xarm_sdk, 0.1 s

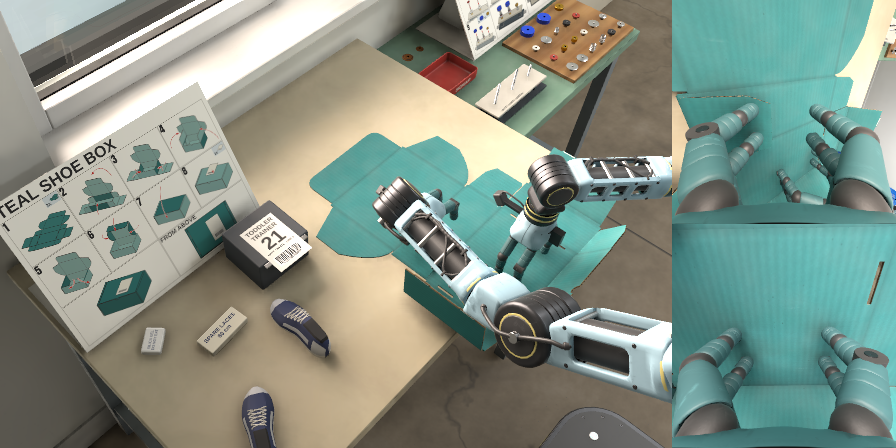R 429 -35 797, 0 0 -100, 0 -100 0, 83, tips 18 -52 132, 19 47 132, -19 49 132, -19 -45 132. L 585 44 831, 1 -59 -81, 1 -81 59, 52, tips 18 34 131, 19 -34 131, -19 -32 131, -19 34 131. Base. Camera 176 762 1866, 42 -45 -79, -73 -69 1
right.set_servo_cartesian([429.1, -34.5, 797.3, 179.9, -0.1, 0.0])
right.set_gripper_position(634)
right.move_thumb(18.3, -52.3, 131.7)
right.move_index(18.6, 47.2, 132.0)
right.move_middle(-18.6, 48.5, 132.0)
right.move_ring(-18.6, -44.5, 131.7)
left.set_servo_cartesian([585.4, 43.6, 830.9, 144.1, 0.1, 0.8])
left.set_gripper_position(396)
left.move_thumb(18.3, 34.2, 131.1)
left.move_index(18.6, -34.0, 130.9)
left.move_middle(-18.6, -32.0, 130.8)
left.move_ring(-18.6, 34.1, 131.1)
base.move(0.0, 0.0, 0.0)

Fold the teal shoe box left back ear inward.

right.set_servo_cartesian([429.1, -35.0, 802.0, 179.9, -0.1, 0.0])
right.set_gripper_position(686)
right.move_thumb(18.3, -53.1, 131.2)
right.move_index(18.6, 53.0, 131.1)
right.move_middle(-18.6, 51.9, 131.7)
right.move_ring(-18.6, -51.9, 131.0)
left.set_servo_cartesian([586.4, 39.2, 821.2, 144.8, -0.1, 0.2])
left.move_thumb(18.3, 34.8, 131.4)
left.move_middle(-18.6, -33.5, 130.8)
left.move_ring(-18.6, 34.4, 131.2)
base.move(0.2, -0.1, 0.0)
